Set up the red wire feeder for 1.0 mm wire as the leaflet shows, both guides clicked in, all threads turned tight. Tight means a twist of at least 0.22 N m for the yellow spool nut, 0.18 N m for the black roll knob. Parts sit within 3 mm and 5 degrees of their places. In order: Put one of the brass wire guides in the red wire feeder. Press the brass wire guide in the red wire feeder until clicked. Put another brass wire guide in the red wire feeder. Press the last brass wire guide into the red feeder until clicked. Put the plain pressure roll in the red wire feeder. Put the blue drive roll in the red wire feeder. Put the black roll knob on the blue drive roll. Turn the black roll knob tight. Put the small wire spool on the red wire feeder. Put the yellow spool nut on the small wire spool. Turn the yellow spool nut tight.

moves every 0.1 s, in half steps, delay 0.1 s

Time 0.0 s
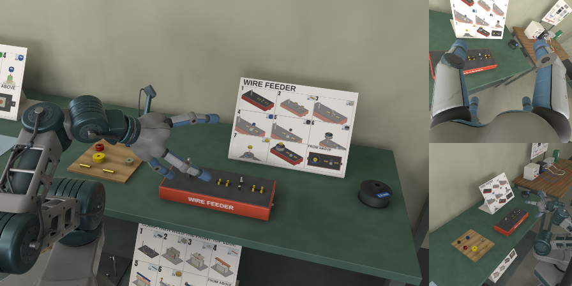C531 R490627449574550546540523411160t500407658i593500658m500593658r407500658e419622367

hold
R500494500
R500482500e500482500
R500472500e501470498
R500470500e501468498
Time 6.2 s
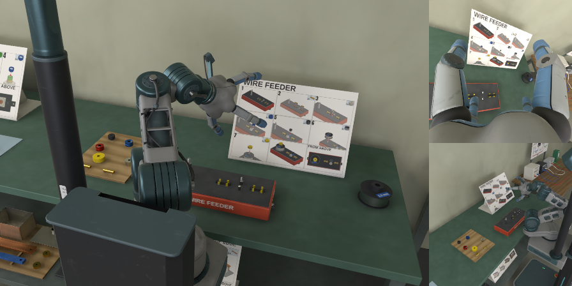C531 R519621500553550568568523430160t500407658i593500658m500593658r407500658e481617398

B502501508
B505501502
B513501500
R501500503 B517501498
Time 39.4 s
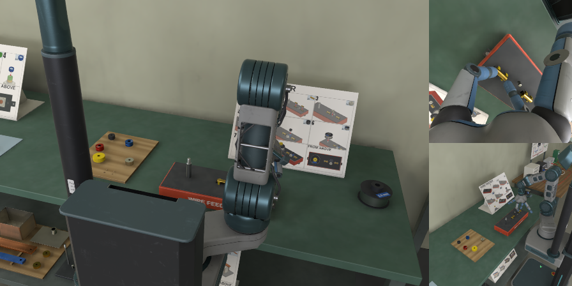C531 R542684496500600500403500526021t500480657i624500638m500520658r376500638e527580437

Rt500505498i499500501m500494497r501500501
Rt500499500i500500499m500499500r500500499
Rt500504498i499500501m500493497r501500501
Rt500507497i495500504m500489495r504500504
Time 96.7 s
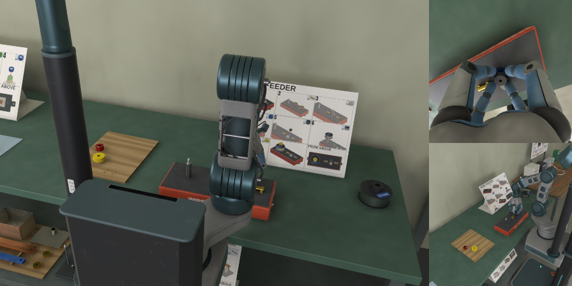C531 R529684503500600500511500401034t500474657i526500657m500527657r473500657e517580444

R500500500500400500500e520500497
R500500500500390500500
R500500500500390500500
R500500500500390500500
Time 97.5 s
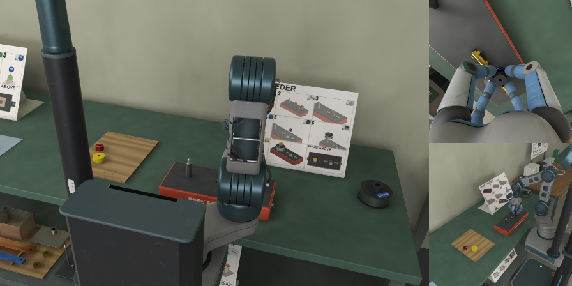C531 R529684503500600500599500511034t500474657i526500657m500527657r473500657e522580443

R502500501500388500500
R500500500500390500500
R500500500500390500500
R500500500500390500500
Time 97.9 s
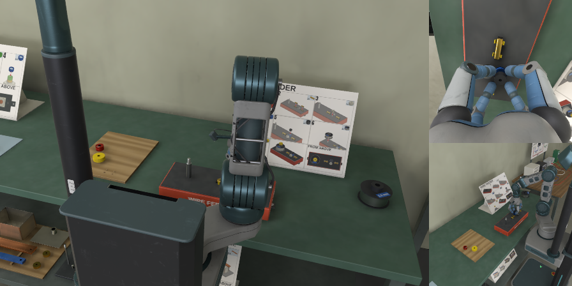C531 R529684503500600500569500573034t500474657i526500657m500527657r473500657e523580443

R500500500500390500500
R500500500500390500500
R500500500500390500500
R500500500500388500500
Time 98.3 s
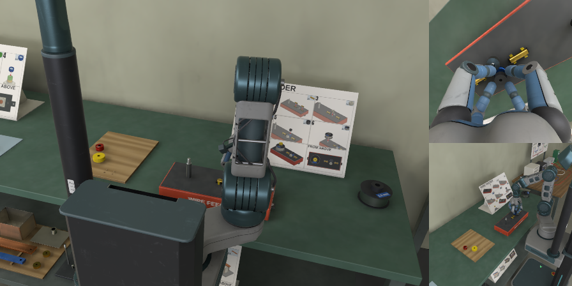C531 R529684503500600500485500599034t500474657i526500657m500527657r473500657e525580442

R500500500500388500500
R500500500500390500500
R500500500500390500500
R500500500500390500500
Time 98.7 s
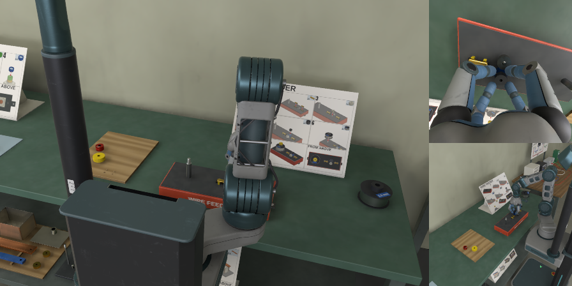C531 R529684503499600500418499557034t500474657i526500657m500527657r473500657e525580443

R500500500501390498500
R500500500501390498500
R500500500500388500500
R500500500500390500500
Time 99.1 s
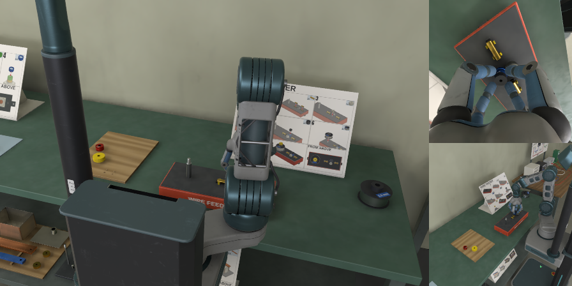C531 R529684503500600500402500480034t500474657i526500657m500527657r473500657e526580443

R500500500500404500500
R500500500501428498500
R500500500500456500500
R500500500500482500500
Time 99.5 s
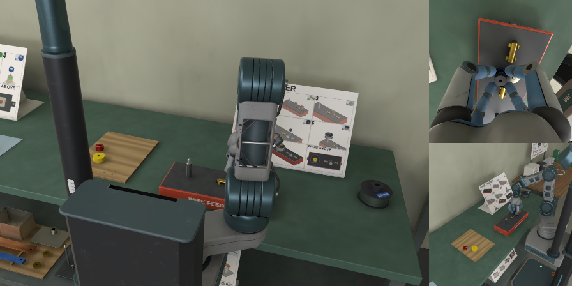C531 R529684503500600500427500432033t500474657i526500657m500527657r473500657e526581443

hold
hold
Rt500509500i495500500m500490500r510500500
hold
Rt500504500i495500500m500495500r504500500
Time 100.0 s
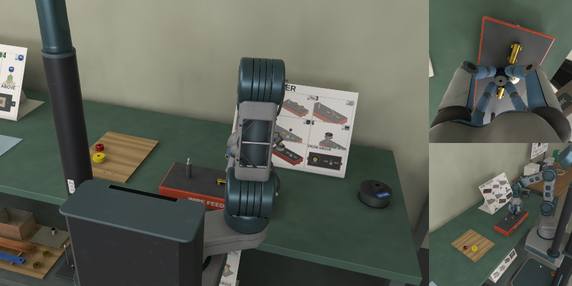C531 R529684503500600500428500431026t500478657i524500658m500523658r477500657e526581443

Rt500501500i495500500m500500499
R500500500t500499500i495500500m500500499
Rt500503499i496500498m500493497r506500498
Rt500507497i492500495m500487495r512500495
Rt500509496i488500493m500484493r515500494
R500500500500522500500r513500494
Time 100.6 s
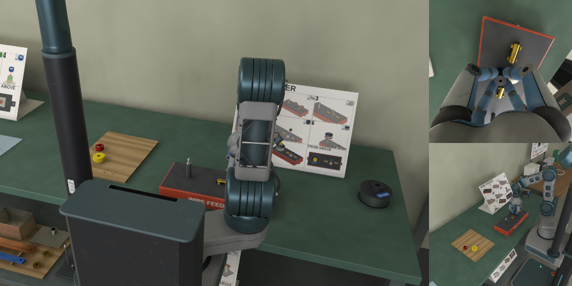C531 R529684503500600500428500431020t500481657i519500657m500520657r480500657e526581443

R500498500500564500500
R500498500500594500500m500486494
R500498500500604500500t500509496i487500494m500484493r514500493e505502498
R500498500500606500500t500510495i485500493m500482492r516500492
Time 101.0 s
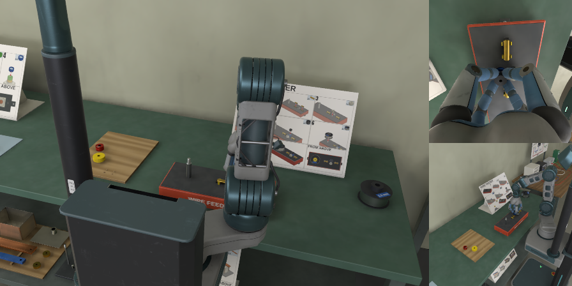C531 R529684503500600500404500473019t500481657i519500657m500520657r481500657e526581442

R500498500500606500500t500511494i484500491m500481490r518500491
R499500502500606500500i484500492
R499498502500606500500
R500498500500606500500m501481490
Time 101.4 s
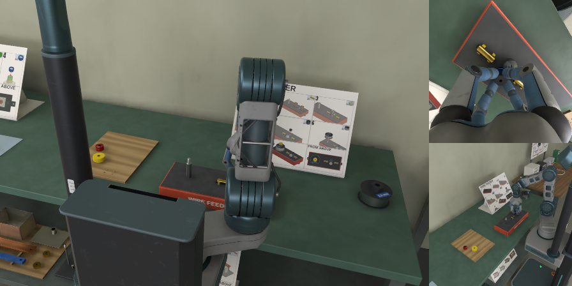C531 R529684503500600500412500548018t500482657i519500657m500519657r481500657e526580442

R501498503500606500500
R502498501500606500500
R502498501500606500500
R501498503500606500500
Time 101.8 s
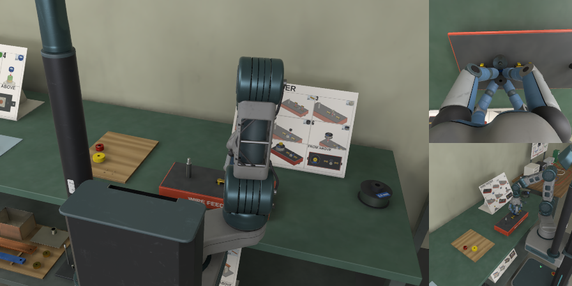C531 R529684503500600500470500595018t500482657i519500657m500519657r481500657e525580443

R501498503500606500500
R502498501500606500500
R502498501500606500500
R502498501500606500500t500511495m501481490r517499491
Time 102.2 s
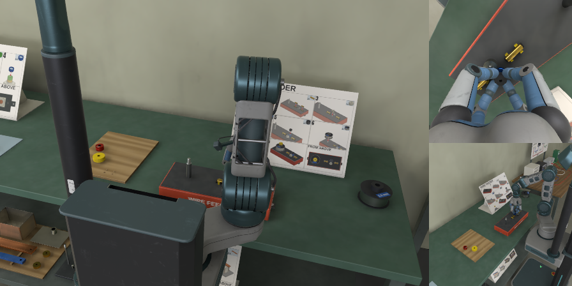C531 R529684503500600500545500589019t500482657i519500657m500519657r481500657e524580443

R502498501500606500500i485499492m501481490r517499491e500500500
R502498501500606500500i485499492m502481490r518499491
R502498501502606501500i485499492m502481490r518499491
R502498501500608500500i485499492m502481490r518499491
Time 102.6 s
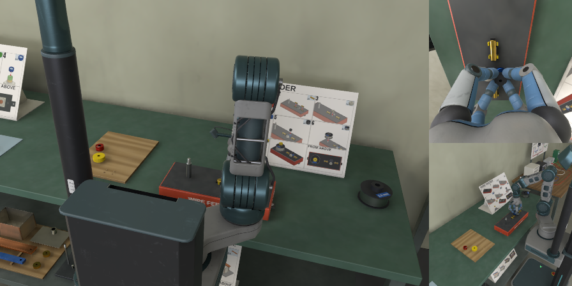C531 R529684503500600500594500533019t500481657i519500657m500519657r481500657e523580443

R502498501500608500500i485499492m502481490r518499491
R502498501500606500500i485499493m502481490r518499491
R502498501500606500500i485499493m502481490r518499491
R502498501500594500500i485499493m502481490r518499491
